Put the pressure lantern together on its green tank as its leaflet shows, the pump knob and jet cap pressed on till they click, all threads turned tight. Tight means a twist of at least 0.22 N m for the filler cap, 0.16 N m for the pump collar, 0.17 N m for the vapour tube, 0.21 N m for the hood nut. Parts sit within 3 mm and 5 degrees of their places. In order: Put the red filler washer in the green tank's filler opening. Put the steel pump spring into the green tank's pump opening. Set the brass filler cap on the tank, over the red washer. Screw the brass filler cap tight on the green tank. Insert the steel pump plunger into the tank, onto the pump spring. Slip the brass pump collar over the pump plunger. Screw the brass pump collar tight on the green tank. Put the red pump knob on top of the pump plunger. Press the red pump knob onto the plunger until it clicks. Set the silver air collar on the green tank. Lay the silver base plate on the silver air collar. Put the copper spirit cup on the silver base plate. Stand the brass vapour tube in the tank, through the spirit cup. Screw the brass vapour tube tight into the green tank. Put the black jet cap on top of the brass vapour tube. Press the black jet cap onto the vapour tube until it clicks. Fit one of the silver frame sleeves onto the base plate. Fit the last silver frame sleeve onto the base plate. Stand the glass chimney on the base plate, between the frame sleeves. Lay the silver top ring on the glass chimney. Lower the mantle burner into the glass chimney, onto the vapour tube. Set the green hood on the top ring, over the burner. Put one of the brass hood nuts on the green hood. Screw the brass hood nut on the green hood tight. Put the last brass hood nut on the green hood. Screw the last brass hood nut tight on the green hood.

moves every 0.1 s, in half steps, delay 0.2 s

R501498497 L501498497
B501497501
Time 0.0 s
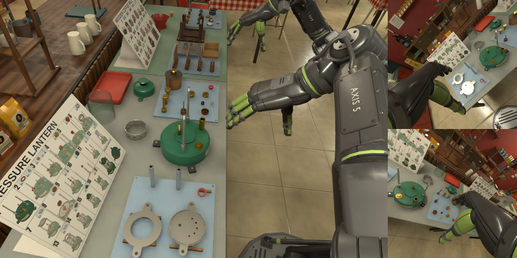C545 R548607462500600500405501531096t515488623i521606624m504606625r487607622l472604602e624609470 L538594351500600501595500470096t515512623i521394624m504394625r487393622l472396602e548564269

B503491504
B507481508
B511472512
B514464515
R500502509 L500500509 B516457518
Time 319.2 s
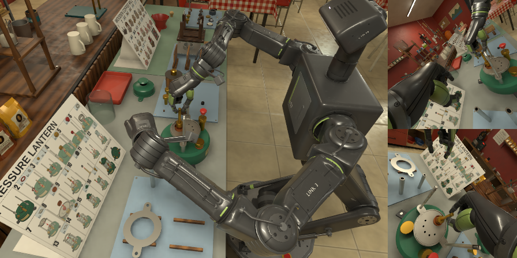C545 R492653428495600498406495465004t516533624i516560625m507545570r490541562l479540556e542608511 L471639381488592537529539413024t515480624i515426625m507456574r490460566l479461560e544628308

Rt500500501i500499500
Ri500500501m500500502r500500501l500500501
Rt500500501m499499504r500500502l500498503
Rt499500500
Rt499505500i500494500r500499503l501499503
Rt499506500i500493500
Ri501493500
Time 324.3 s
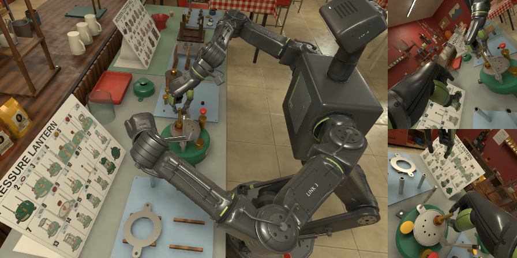C545 R492653428495600498406495466005t515532624i517561626m506544569r490541562l478540557e542608511 L471639381488592537529539413024t515480624i515426625m507456574r490460566l479461560e543628308

Rt496506500i504494499
Rt504508499i498491498
Rt509510498i495489497
Rt510506499i495492498m500500501
hold
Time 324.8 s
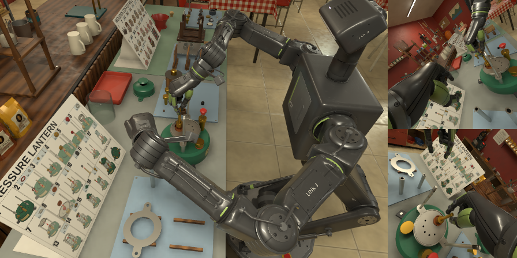C545 R492653428495600498406495466000t507540624i525553625m506544569r490541562l478540557e542608511 L471640381488592537529539413024t515480624i515426625m507456574r490460566l479461560e543628308

Rt509506499i497494498
Rt509507498
Rt509508497i497492496
Rt509509497
Rt509510496i497491496
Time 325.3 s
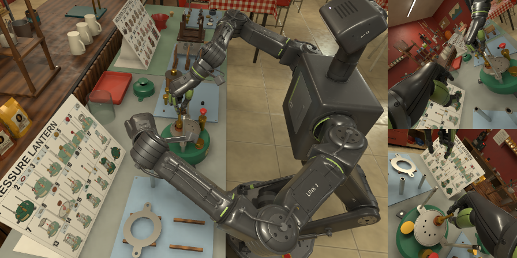C545 R492653427495600498406495465000t509539624i521554626m506544570r490541562l478540557e542608511 L471639381488592537529539413024t515480624i515426625m507456574r490460566l479461560e544628308

Rt509511496
hold
Rt504511496
Rt503506498i501494498
Rt502499499i499502499
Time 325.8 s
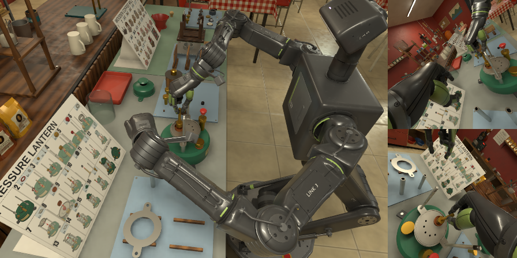C545 R492653427495600498406495465000t514537624i517556626m506544570r490541562l478540557e542608510 L471640381488592537529539413024t515480624i515426625m507456574r490460566l479461560e543628308

Rt503495500i499505500
Rt502496500
Rt500497500
Rt498499500
Ri501501500
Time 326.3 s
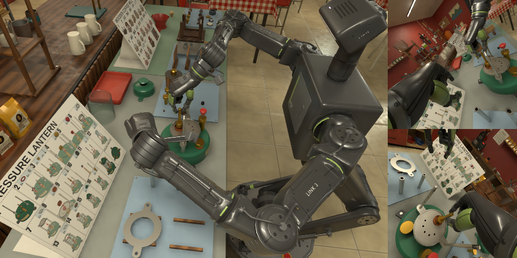C545 R492653428495600498406495466005t517533624i516560626m506545570r490541562l478540557e542608511 L471639382488592537529539413024t515480624i515426625m507456574r490460566l479461560e543628309

Rt501500500i500501500
Rt500500501m500500502r500500502l500500501
Rt499500500r500499503l500499503
Ri500498499m500499504r500499504
Rt499505500i500494500
Rr500500501
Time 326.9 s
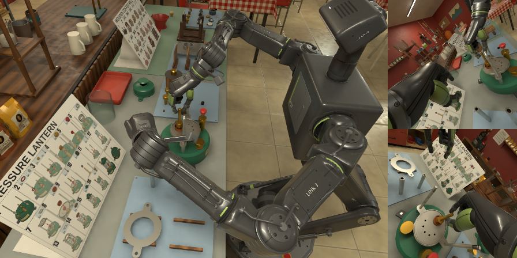C545 R492653428495600498406495466006t515532624i516561626m507544572r490540565l478539559e542608511 L471640381488592537529539413024t515480624i515426625m507456574r490460566l478461560e543628308

Ri501494500
Rt500501500i500497499
Rt500505498i501493497m500500499r500500499l501500499
Rt501509497i502489496m500500497r500500497l501500497
Rt501510497i502488496
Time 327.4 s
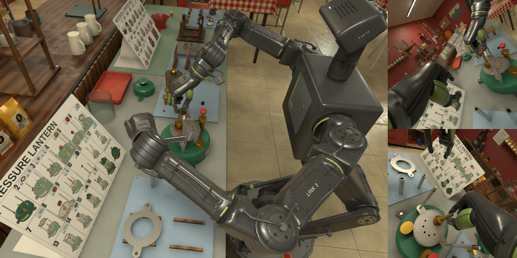C545 R492653428495600498406495466000t515535625i516557626m507543574r490540566l478539560e542608511 L471640381488592537529539413024t515480624i515426625m507456574r490460566l478461560e544628308

Rt501510497m500500497r500500497l501500497
Rm500500497r500500497l501501497
Rm500500497r500500497
Rm500500497r500500497l500500498
Rm500500497r500500497l500500498
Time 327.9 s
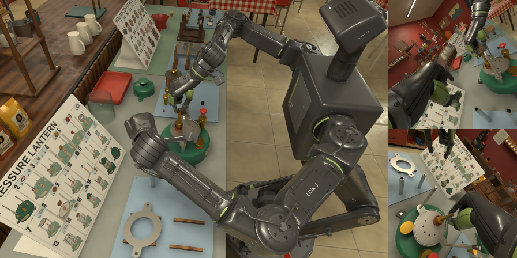C545 R492653428495600498406495466000t515536624i516556626m507544570r490540562l479539556e542608511 L471640381488592537529539413024t515480624i515426625m507456574r490460566l479461560e543628308

hold
Rm500500497r500501498l500501498
hold
hold
Rm500501498r499501499l500501499
hold
hold
Rr500502499
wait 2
Rt501509497i501491497m500500501r500499501l500500501
Rt500499500i500501500m500500502r500499502
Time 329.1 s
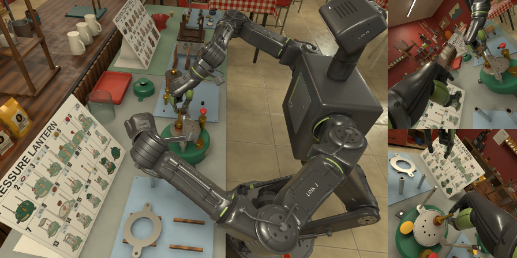C545 R492653428495600498406495466000t515536624i516557626m507545563r490543556l478541551e542608511 L471640381488592537529539413024t515480624i515426625m507456574r490460566l479461560e544628308

Rt499495500i500505500m500500503r500499502l500499502
Rt497496500i503504500r500500502l501499502
Rt493499500i507501500m500500502r500500502
Rt491503500i509497500r500500502l501500502
Rt492505500i508495500m500500502
Rt498507500i503494500r500499501
Rt504509499i497491498l500500501
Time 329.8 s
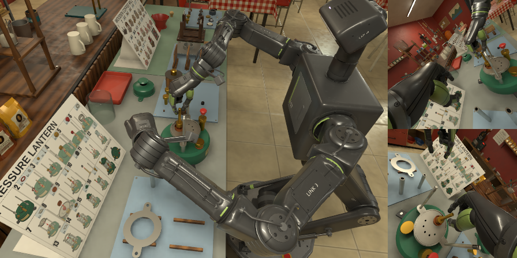C545 R492653428495600498406495465005t510533624i521560626m507545567r490542559l479540554e542608511 L471639381488592537529539413024t515480624i515426625m507456574r490460566l479461560e544628308

Rt509511499i495489497m500500501r500500501
Rt510506499i496492498
Ri497494498
Ri497493497
Rt509506498i497493497m500500501r500500501
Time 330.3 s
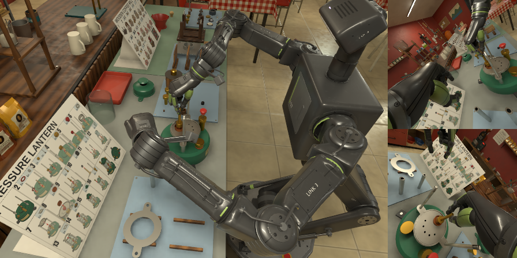C545 R492653428495600498406495466000t508541625i524553626m507545569r490541561l478540555e542608511 L471639381488592537529539413024t515480624i515426625m507456574r490460566l479461560e543628308

Rt510507497i497493496
Rt510508497i497492496
Rt510509497i497491496
Rl500500501
hold
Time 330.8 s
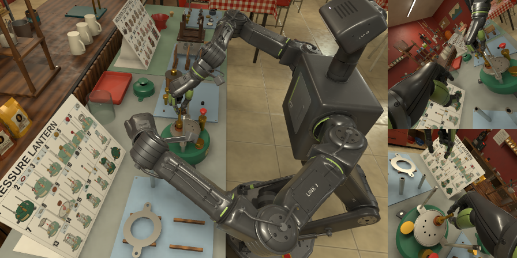C545 R492653427495600498406495465000t509539624i520555626m507545570r490541562l478540556e542608511 L471640381488592537529539413024t515480624i515426625m507456574r490460566l479461560e544628308

Rt506499500i499501500
Rt505496500i499503500
Rt504495500i499505500
Rt500496500i501503500
Rt494499500i505501500
